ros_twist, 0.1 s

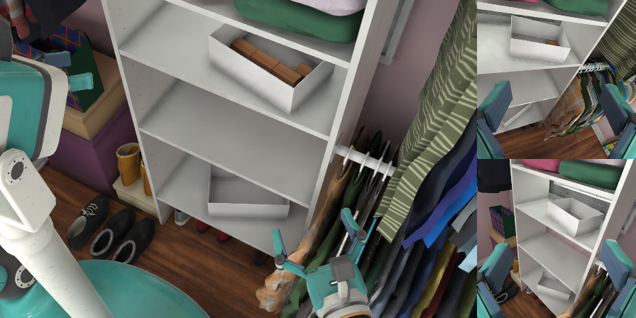R 307 -262 1273, 74 67 -7, 67 -73 15, 96. L 366 203 1314, 83 -48 -29, -40 -87 29, 96. Camera -43 -317 1937, 50 25 -83, 47 -88 1

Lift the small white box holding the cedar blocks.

right_twist: {linear: {x: 0.000, y: 0.000, z: 0.000}, angular: {x: 0.00, y: 0.00, z: 0.00}}
right_gripper: {position: 0.096}
left_twist: {linear: {x: 0.022, y: -0.017, z: -0.020}, angular: {x: 0.27, y: -0.05, z: -0.18}}
left_gripper: {position: 0.096}
